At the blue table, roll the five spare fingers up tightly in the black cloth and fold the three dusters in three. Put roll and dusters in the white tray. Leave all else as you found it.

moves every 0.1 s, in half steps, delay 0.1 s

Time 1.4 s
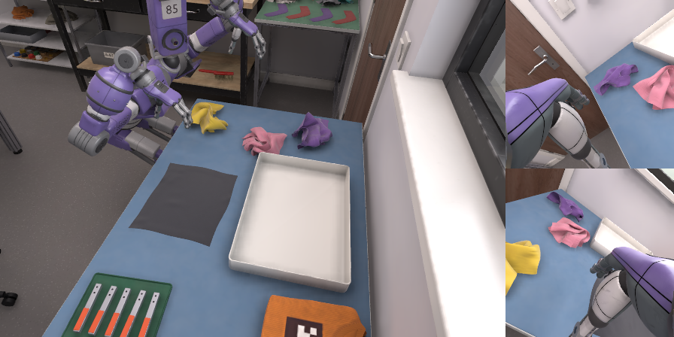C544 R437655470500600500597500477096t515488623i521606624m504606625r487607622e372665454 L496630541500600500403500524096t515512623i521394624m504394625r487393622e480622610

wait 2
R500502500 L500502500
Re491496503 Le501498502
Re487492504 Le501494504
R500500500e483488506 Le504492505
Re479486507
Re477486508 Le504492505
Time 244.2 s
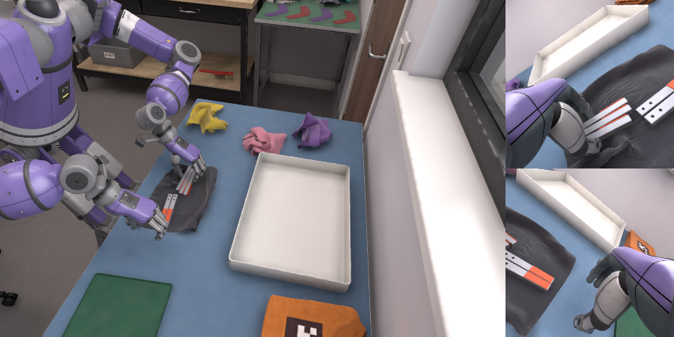C544 R436672374500600501599500490056t515511624i521582626m504582625r488583622e340627354 L452685433499600493402500522031t514476624i521430625m504430625r487431621e443626516

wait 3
Lt500488497i500507498m500503499r500502500
L500500500t500497500i500502500m500501500r500501500
Lt500501500i500499500m500499500r500499500
Lt500501500i500498500m500498500r500498500
Lt500501500i500498500m500498500r500497500
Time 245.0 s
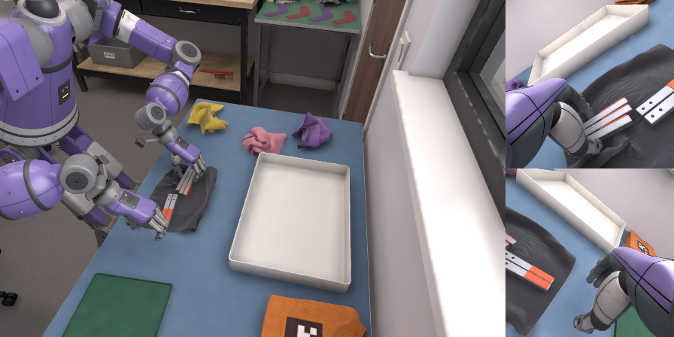C544 R436672374500600501599500490056t515511624i521582626m504582625r488583622e340627354 L452686433499600493402500521033t514478625i521430625m504430625r487431622e443626516

Lt500502500i500498500m500497500r500497500
Lt500506500i500495500m500495500r500493500
hold
Lt501503500m500497500
hold
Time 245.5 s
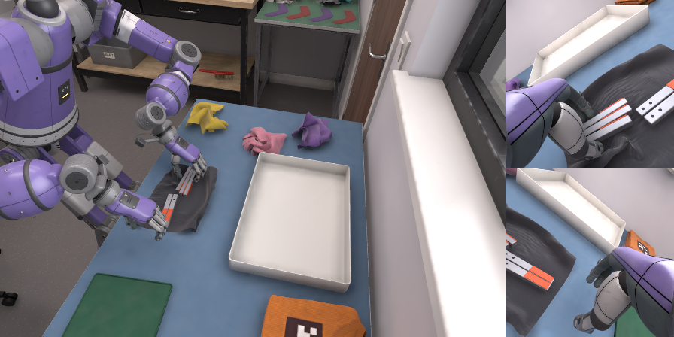C544 R436672374500600501599500490056t515511624i521582626m504582625r488583622e340627354 L452685433499600493402500522044t514483625i521424625m504424625r487423622e443626516

Rt500501500r500499500
R499500503 L500496500
R501502508r500498500 L500488500
R503504516t500505500i500497500m500498500r500499500 L501476502
R506506523t500502500i500498500r500498500 L501470504e509480503
R506506532t501508499i500496499m500497499r500499500 L500472506
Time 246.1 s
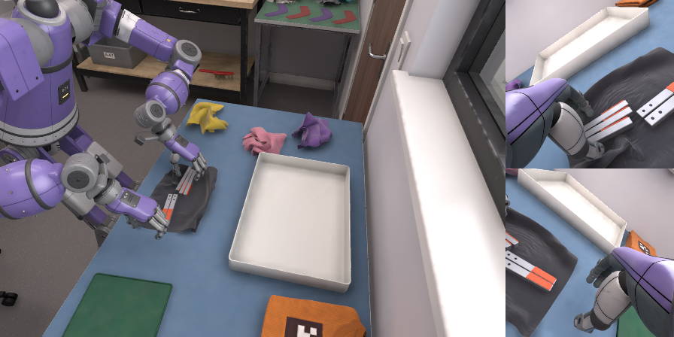C544 R436673376500600500599500490054t515513624i521581626m504582626r488581622e340628354 L452683433499600493402500522046t515484625i521423625m504423625r487422622e444625516

R508508537t500501500i500499500m500498500r500498500 L499478509503502501500t500501500i500499500m500499500
R510510543502498499500t500499500 L494484515
R511510545504498499500t500498500i501500500m500499500 L492488520504504499500i500499500m500499500r500499500
R510512549504498499500t500499500i500499500r500499500 L487490525506506498500i500499500
R509512547506498498500r500499500 L486492528506506498500t500501500i500499500m500499500r500498500
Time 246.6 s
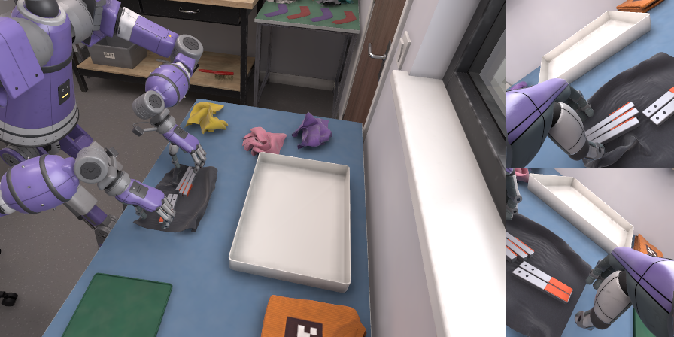C544 R438675386500600502600500490048t515516624i521579626m504579625r488579622e344635359 L451677436499600495403500523047t515484625i521422625m504422625r487422622e445621519

R511514545i500499500m500499500 L483494531506506500500
R510516543504498501500t500501500 L482494533506508500500i500499500m500499500
R508518535504498501500 L484494533504510499500
R506520530504500499500 L483492531502510499500
R505522522 L484492527503510501500e501486529
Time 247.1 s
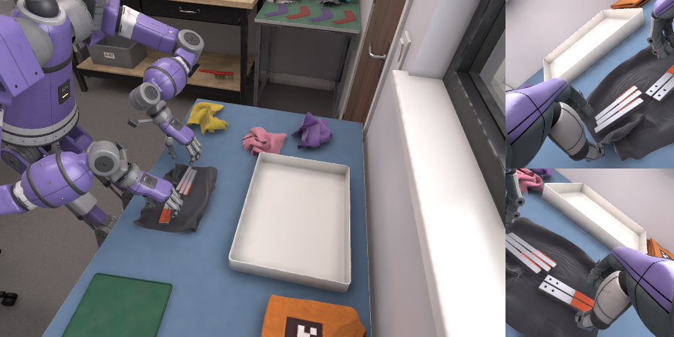C544 R441679397500600506600500492047t515516624i521577625m504577625r488579622e349643365 L447675445500600499405500530049t515485625i521421625m504421625r487420622e445620525

R503524516 L487494523501510502500e502484525
R503522508 L490496520500510500500
R502520506 L490496516500510500500
R501514504 L492496509
R501508502 L496498506500504500500
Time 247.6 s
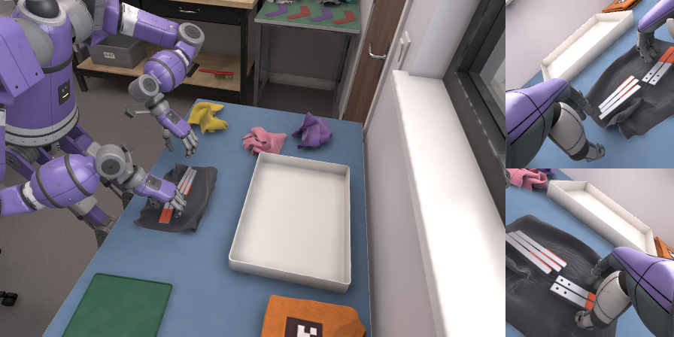C544 R442685401501600507600500492046t515516624i521577625m504577625r488579622e349646369 L443674451500600500408500539049t515485625i521421625m504421625r487420622e445617532

R499504498 L499500503
hold
hold
R500500500
Rt500502500i500497500m500498500r500497500
Rt500508500i500495500m500495500r500495500 L500502500500498500500
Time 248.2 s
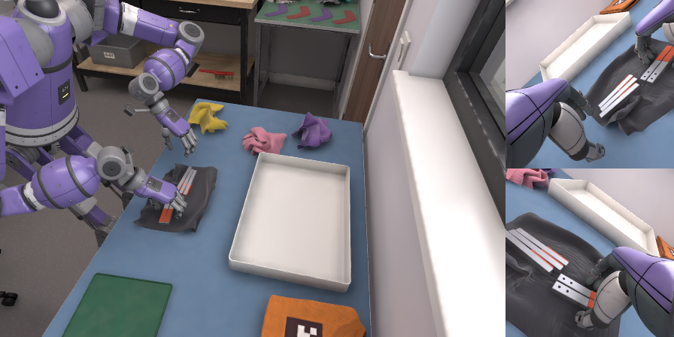C544 R442686401501600507600500492046t515516624i521577625m504577625r488578622e349647369 L443674452500600500409500541049t515485625i521421625m504421625r487420622e445616534

Rt500504500i500495500r500495500 L503504501501496502500
Rt500504500i500495500m500495500r500494500 L507508502501494502500
Rt500503500i500495500m500495500r500494500 L509512501501490502500
R500500500499500498500 L507514502501488502500
Rt500499500i500499500m499500500 L507518502501490502500
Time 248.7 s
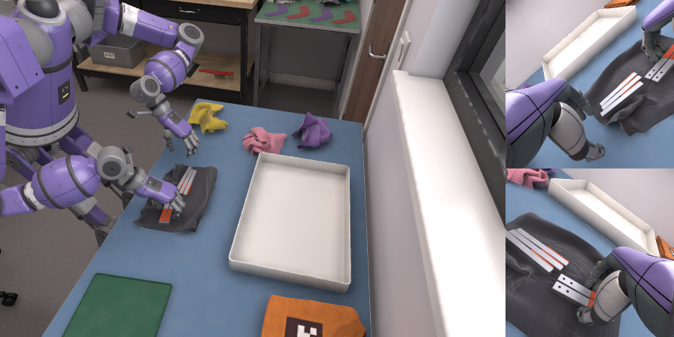C544 R442686401501600507600499492031t515523624i521569625m504569625r488569622e349647369 L444676452498600501406498535049t515485625i521421625m504421625r487420622e444618533

R498500501499500498500t500509499i500494499m500498500 L507520502501492502500
Rt500501500i500499500m500499500 L507522502501492502500
R500500500501500497500t500506499i500496499m500498500 L504522501
Rt500499500i500501500m500500501 L502524499
R500500500499500498500m500500501 L499522498
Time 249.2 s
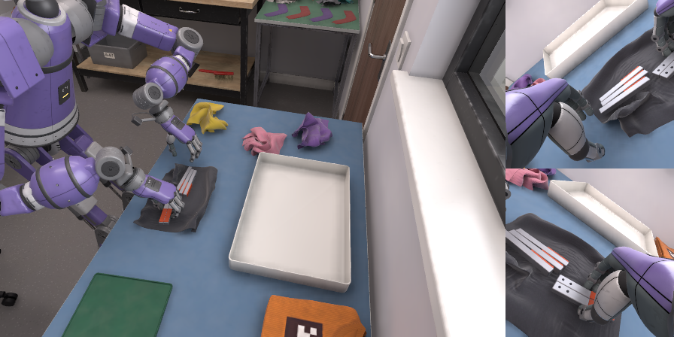C544 R442686401503600507600497492026t515526624i521567625m504568625r488568622e348647369 L445681453497600501404497529049t515485625i521421625m504421625r487420622e443621532

R500500500499500498500m500500499 L499520498e500504494
Rm500500499 L499516498e500502494
L499510498
hold
hold
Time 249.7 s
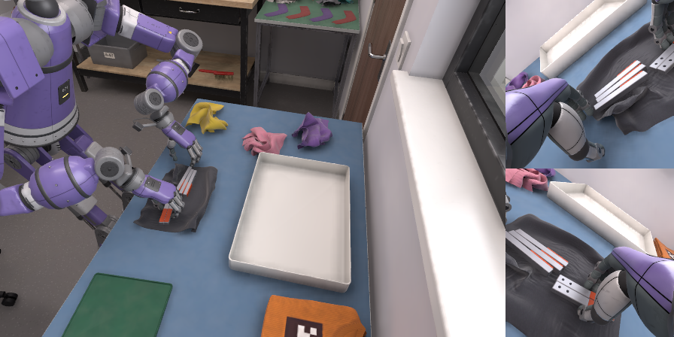C544 R442686401504600507600497492028t515525624i521568625m504568625r488568622e347647369 L445685452497600501404497529049t515485625i521421625m504421625r487420622e443622531

L500500500
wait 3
R501500502
R503500501500502500500 L499500498
R502500499500504500500 L499500496
R502500499500504500500 L499500496
R503500501500504500500 L499500496
R503498501500504500500 L501500496
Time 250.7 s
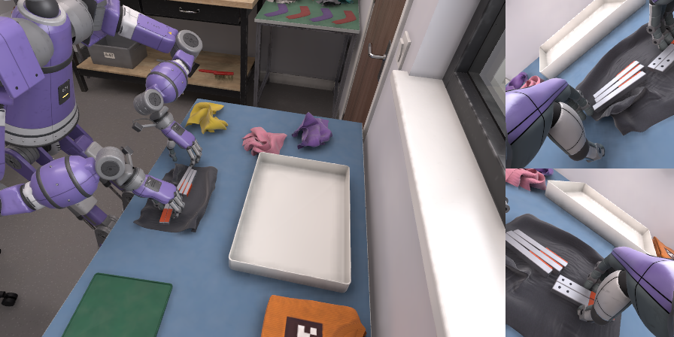C544 R442686401504600506599497490028t515525624i521568625m504568625r488568622e347647370 L445685452497600501404497529049t515485625i521421625m504421625r487420622e443623531

R502498499500504500500t500501500 L501500496
R504498499500504500500 L499500496
R504500499500506500500 L499500496
L499500496
R503500501500504500500 L499500496
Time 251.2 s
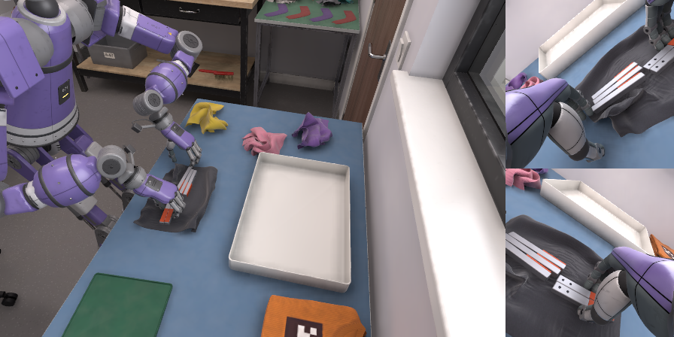C544 R443686401504600506599497485028t515525624i521568625m504568625r488568622e348649372 L445685450497600501404497529049t515485625i521421625m504421625r487420622e443623530

R503500501500504500500 L499500496
R504500501500506500500 L499500496
L499500496503498501500
R502498499500504500500 L499500496
R502498499500504500500 L501500496500500500500
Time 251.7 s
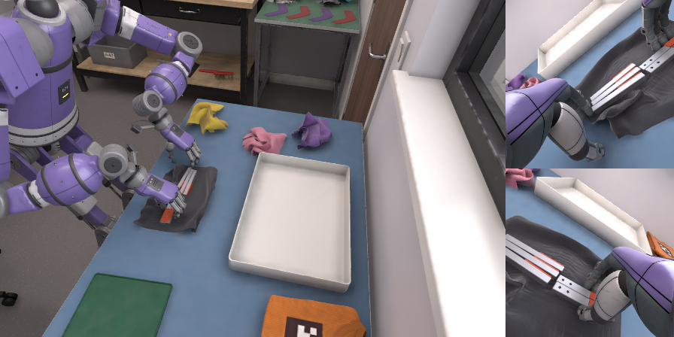C544 R444686402504600506598497481028t515525624i521568625m504568625r488568622e349650373 L445685449496600501404496528049t515485625i521421625m504421625r487420622e443623528

R503500501500504500500 L499500496
R503500501
L499500498
hold
hold
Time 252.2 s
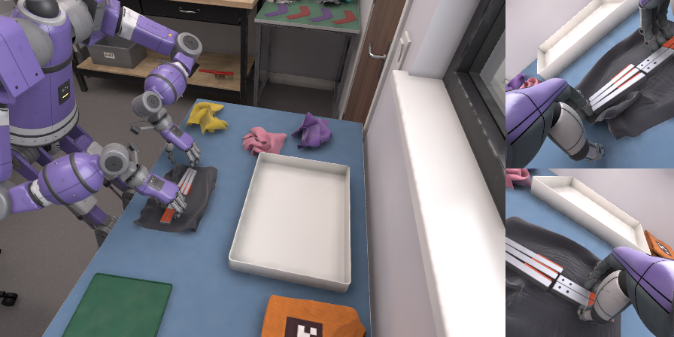C544 R444686402505600506598497479028t515525624i521568625m504568625r488568622e349650374 L444685449496600501404496528049t515485625i521421625m504421625r487420622e443624527

hold
R500502500t500494500i500506500m500506500r500506500 L501498502
Ri500507500r500507500 L501496504
Ri500505500 L502492506
L500490506
L499492504
